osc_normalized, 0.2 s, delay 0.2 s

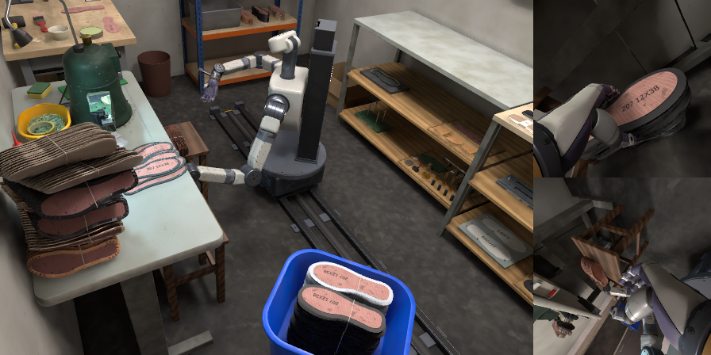R 519 -25 539, -3 95 31, 11 31 -94, 47, tips 15 16 124, 21 78 125, 4 78 125, -13 78 122, -28 80 110. L 515 660 306, 21 17 -96, -75 -61 -27, 81, tips 15 -4 125, 21 -105 123, 4 -95 126, -13 -94 122, -28 -100 105. Base. Camera -172 1945 1706, 11 -75 -65, -98 -20 6

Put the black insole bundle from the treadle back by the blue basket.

[0.000, 0.000, 0.000, 0.000, 0.000, 0.000, 0.03, 0.000, 0.000, 0.000, 0.000, 0.000, 0.000, 0.000, 0.000, 0.000, 0.000, 0.000, 0.000, 0.000, 0.000, 0.000, -0.083, -0.067, 0.207, 0.031, -0.022, 0.001, -0.38, 0.000, 0.000, 0.000, 0.000, 0.000, 0.000, 0.000, 0.000, 0.000, 0.000, 0.000, 0.000, 0.000, 0.000, 0.000, 0.000, 0.000, 0.000]
